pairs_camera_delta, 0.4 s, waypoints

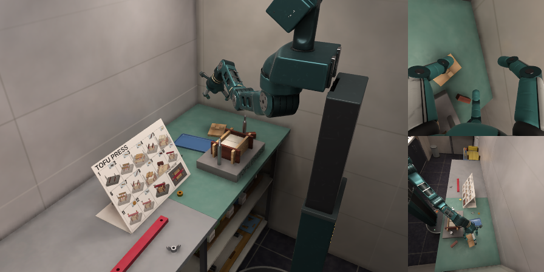R 77 -232 1836, 15 29 94, 92 -38 -3, 95, tips 0 -56 153, 48 28 153, -49 28 153. Base. Camera 1001, -1 -85 -53

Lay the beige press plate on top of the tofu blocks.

position x=+1 y=+87 z=+53 rotation rx=-0.1 ry=+0.0 rz=+0.0 grip=+1 thumb thumb_x=+0 thumb_y=+0 thumb_z=+0 index index_x=+0 index_y=+0 index_z=+0 middle middle_x=-1 middle_y=+0 middle_z=+0
